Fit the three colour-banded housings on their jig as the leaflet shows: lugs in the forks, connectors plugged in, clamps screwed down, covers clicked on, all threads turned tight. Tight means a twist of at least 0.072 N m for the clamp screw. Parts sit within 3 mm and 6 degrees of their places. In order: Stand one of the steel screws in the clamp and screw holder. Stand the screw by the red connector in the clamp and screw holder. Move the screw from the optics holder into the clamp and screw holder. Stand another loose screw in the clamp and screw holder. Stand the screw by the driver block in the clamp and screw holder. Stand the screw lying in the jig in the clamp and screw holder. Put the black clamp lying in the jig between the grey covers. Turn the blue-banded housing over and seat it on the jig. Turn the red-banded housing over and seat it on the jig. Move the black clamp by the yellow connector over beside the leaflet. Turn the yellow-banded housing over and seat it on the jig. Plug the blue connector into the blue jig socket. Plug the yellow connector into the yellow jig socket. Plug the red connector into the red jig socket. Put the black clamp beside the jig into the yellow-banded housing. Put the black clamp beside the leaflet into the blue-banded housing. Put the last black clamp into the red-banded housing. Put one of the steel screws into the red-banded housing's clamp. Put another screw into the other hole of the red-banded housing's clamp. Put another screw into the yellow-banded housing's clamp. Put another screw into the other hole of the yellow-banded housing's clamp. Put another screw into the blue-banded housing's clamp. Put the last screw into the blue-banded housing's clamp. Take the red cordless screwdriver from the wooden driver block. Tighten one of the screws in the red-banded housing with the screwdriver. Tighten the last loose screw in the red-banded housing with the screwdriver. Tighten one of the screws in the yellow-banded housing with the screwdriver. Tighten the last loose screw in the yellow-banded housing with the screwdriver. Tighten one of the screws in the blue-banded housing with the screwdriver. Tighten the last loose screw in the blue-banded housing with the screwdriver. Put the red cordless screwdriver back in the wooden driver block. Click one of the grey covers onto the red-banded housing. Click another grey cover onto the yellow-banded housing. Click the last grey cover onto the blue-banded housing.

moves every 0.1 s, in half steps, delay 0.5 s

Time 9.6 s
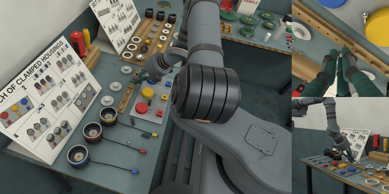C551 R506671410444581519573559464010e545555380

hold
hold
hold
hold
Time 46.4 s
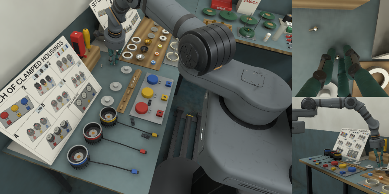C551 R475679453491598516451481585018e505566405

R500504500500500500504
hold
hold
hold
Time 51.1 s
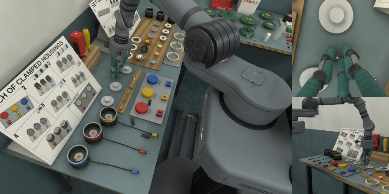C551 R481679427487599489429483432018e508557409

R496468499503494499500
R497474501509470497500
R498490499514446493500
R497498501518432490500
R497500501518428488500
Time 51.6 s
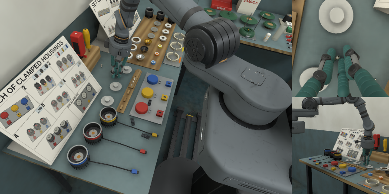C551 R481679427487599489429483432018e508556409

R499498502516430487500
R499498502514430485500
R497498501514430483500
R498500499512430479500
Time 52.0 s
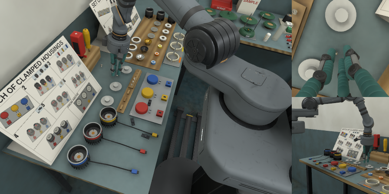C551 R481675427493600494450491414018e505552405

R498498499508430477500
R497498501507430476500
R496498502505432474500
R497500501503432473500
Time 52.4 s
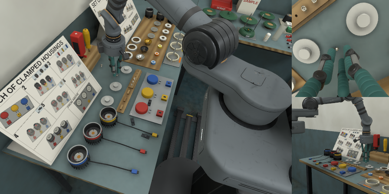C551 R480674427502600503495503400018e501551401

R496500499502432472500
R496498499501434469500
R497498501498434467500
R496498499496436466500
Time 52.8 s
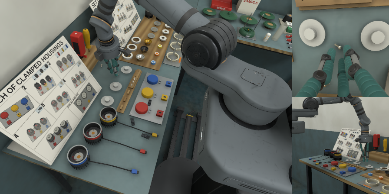C551 R480674427515598515553505415018e493553393

R497498501494436465500
R497498501494438462500
R496498499490438460500
R494498498489440459500
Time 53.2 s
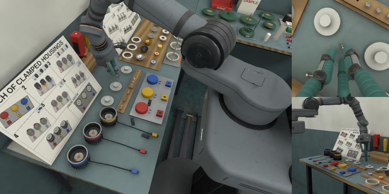C551 R479674427525593526587489452018e488558388

R497498501487442458500
R497498501487444458500
R497498501486450460500
R497498498487458465500
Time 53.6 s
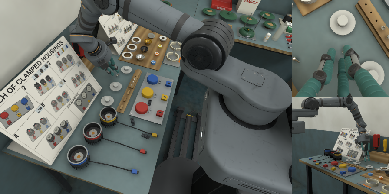C551 R478673427535587536593463498018e483564382

R498500499493476478500
hold
hold
hold
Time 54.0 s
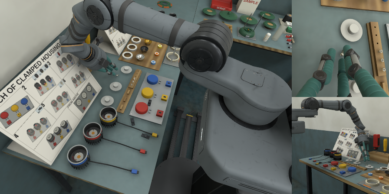C551 R477672427544578544569439539018e480572376

R513506502
R524514504500502500500
R523516505
R515516503500502500500
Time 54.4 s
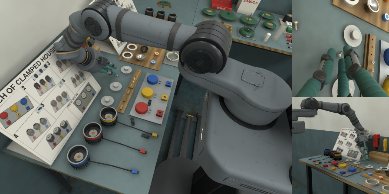C551 R477672427547574547553433552018e479575375

R507518500
R503518499
R500512500
R500508500
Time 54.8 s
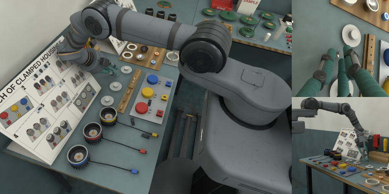C551 R480674428547574547554433551018e480575376

hold
R500502500500500500489
R500504500
R500506500
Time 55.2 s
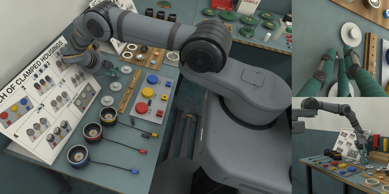C551 R482678428548574547554433551018e480578376

hold
hold
hold
hold
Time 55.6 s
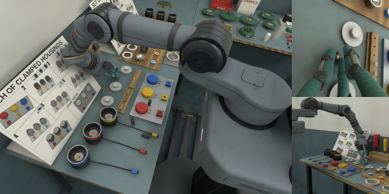C551 R482678428548574547554433551017e480579376

R498504503499500502504
hold
hold
hold
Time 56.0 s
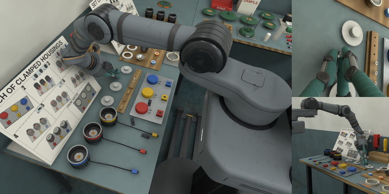C551 R482679428548574547554433551011e480579376

hold
hold
hold
hold
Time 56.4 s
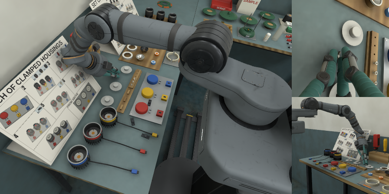C551 R482679428548574546554433551010e480579376

hold
R498486503
R498468503502502501500
R500464500511518509500
R502470497518536519500
R503478499526550526500
R504484501529558529500
R510488499531560530500
R514492497531562530500
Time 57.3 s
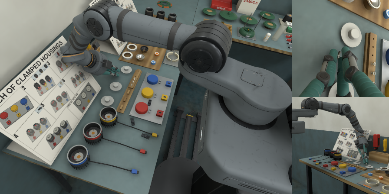C551 R481675428548575546556433549010e480574377

R518496498531562530500
R520498499532562528500
R523500498533562526500
R522500500533562526500
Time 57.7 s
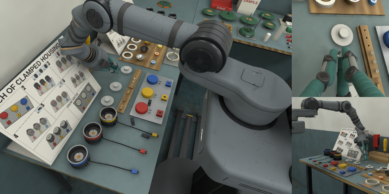C551 R482670428549576543578440516010e481571378

R522500500534562525500
R523500498534564525500
R523500498534564525500
R523500498533564522500
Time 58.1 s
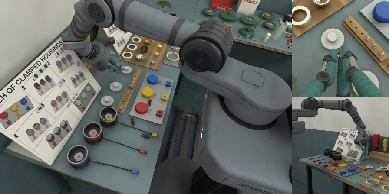C551 R486669427551577537584465458010e482568381

R521500497533562522500
R521500497535562520500
R521500497535564520500
R523500498536566519500
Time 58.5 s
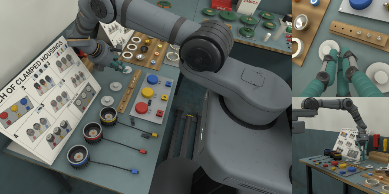C551 R491669427553579532557495418010e484566384

R522500500536564519500
R520500499535564516500
R518502498535564516500
R516506498536564514500
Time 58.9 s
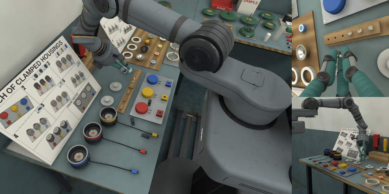C551 R496669427554580527512524404010e486564386

R513510499536564514500
R508512498536564511500
R506514499532558509500
R503514499528548509500
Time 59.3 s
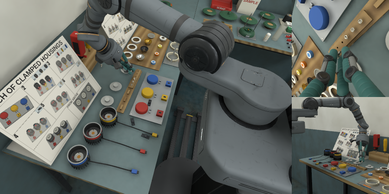C551 R500669426555581521462547420010e488563389

R500508500517528507500
hold
hold
R500500500
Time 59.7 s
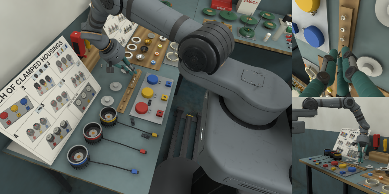C551 R503672426557581516428558462010e489567391

hold
hold
hold
hold
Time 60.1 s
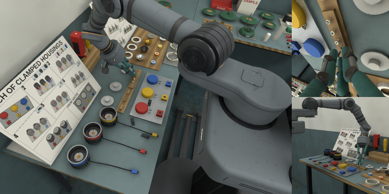C551 R503673426556581514421558481010e489567391

hold
hold
R501504498502498501500
R503508499502498504500
R503510499503498507500
R503508499501498506500
R501504498501498503500
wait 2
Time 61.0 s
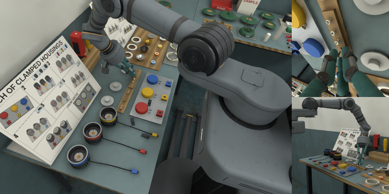C551 R503674426556582515421558480010e489567391

R500502500
hold
R500502500
R500502500
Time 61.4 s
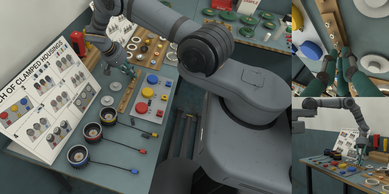C551 R504675426553583517419555480010e490565391

R500502500
R500504500
hold
hold
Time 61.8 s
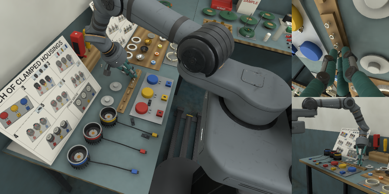C551 R504675426553583517419556480010e490566391

hold
hold
hold
R500498500
R500492500
hold
R500500500
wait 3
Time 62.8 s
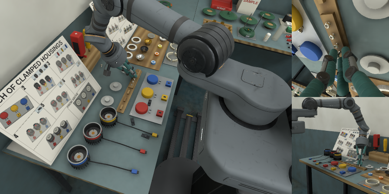C551 R504675426553583517419555480010e490565391

hold
hold
hold
hold
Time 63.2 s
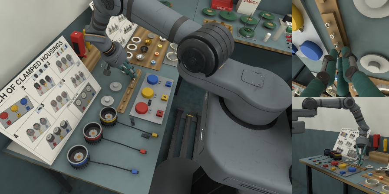C551 R504675426553583517419556480010e490565391

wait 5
R502502501498502499500
hold
hold
hold
R500502500
hold
R500502500
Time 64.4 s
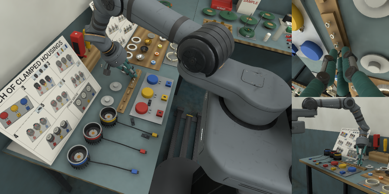C551 R504675426554583516419556480010e490566391

R500502500
R500504500
hold
hold
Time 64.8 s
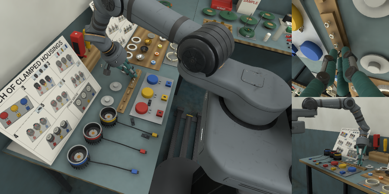C551 R504675426554583516419556480010e490566391

hold
hold
hold
R500496500
R500490500
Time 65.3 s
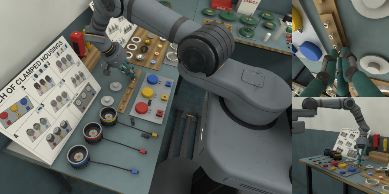C551 R504676426553583516419556480010e490567391

hold
R501500498
hold
hold
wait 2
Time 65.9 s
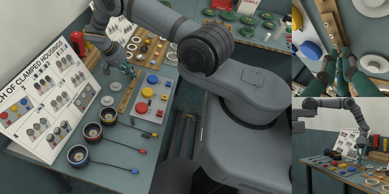C551 R504674426553583516419556480010e490565391

hold
hold
hold
hold
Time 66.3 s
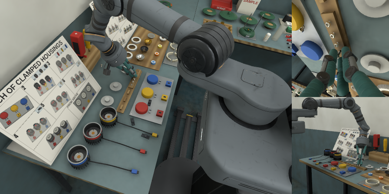C551 R504675426553583516419556480010e490566391

hold
hold
R499502502499500497500
R501502503499500494500
R501502503
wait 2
R500502500
hold
R500502500
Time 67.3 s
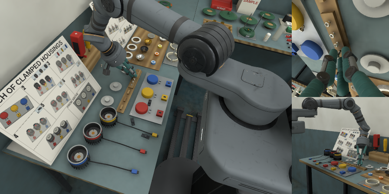C551 R504675426556582515421558480010e490568391

R500502500
hold
R500504500
hold
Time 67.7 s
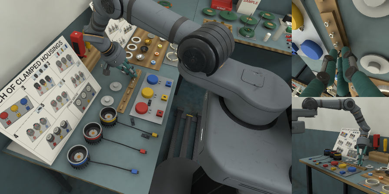C551 R504675426556582515421558480010e489568391

hold
hold
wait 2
R501498498
R499492497
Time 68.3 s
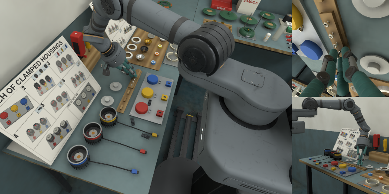C551 R504676426556582516421558480010e489569391

hold
R500500500
hold
hold
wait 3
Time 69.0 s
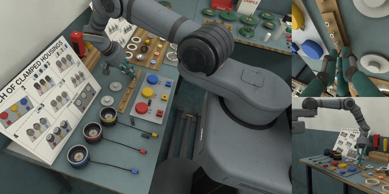C551 R504675426555582515421558480010e489567391

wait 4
R499500502500500507500
R498500499498500513500
R499498497498500511500
hold
R500502500
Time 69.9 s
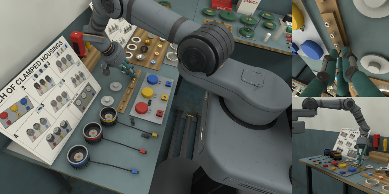C551 R504675426555582515421558480010e489568391

hold
hold
R500502500
hold
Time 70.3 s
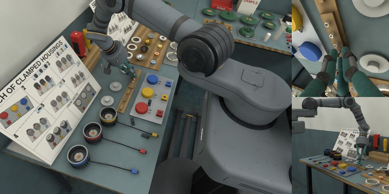C551 R503675426550585515417552480010e491563392

hold
R500502500
R500504500
hold
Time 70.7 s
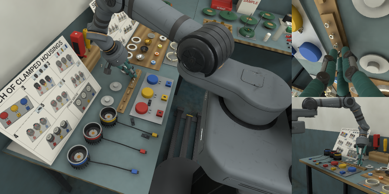C551 R503675426550585515417552480010e491564392

hold
hold
hold
R500496500
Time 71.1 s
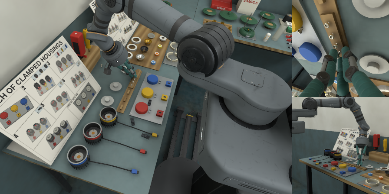C551 R503675426550585515417552480010e491564392

R502492501
hold
R500500500
hold
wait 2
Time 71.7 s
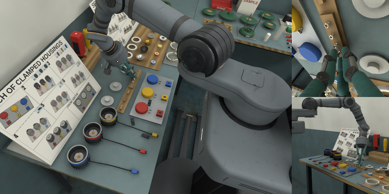C551 R503675426550585515417552480010e491563392

hold
hold
hold
hold
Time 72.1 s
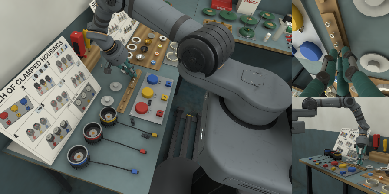C551 R503675426550585515417552480010e491563392

hold
hold
R502500501501500498500
R502502501503500495500
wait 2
R501502498
hold
R500502500
